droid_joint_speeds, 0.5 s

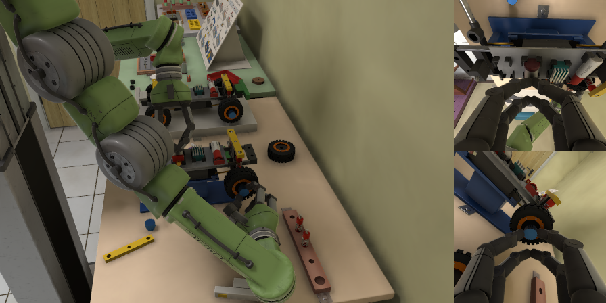R joints 34 25 -2 36 119 -140 -32, 439 -182 80, 8 98 -18, 67 8 73, 16, tips 18 -15 146, 18 17 147, -18 6 143, -18 -6 143. L joints -33 -49 60 94 60 -102 -113, 285 -80 173, 1 -57 -82, 100 1 0, 0, tips 18 8 147, 18 -4 144, -18 -5 147, -18 7 147. Torso joints 820. Base. Camera 281 -809 670, 14 80 -58, 99 -17 0

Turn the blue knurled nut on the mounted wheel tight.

[0.02, -0.11, 0.10, 0.04, 0.03, -0.14, 2.17, 0.99, 0.000, 0.000, 0.000, 0.000, 0.000, 0.000, 0.000, 0.000, 0.000, 0.000, 0.000, 0.000, 0.00, 0.00, 0.00, 0.00, 0.00, 0.00, 0.00, 1.00, 0.000, 0.000, 0.000, 0.000, 0.000, 0.000, 0.000, 0.000, 0.000, 0.000, 0.000, 0.000, -0.001, 0.000, 0.000, 0.000]
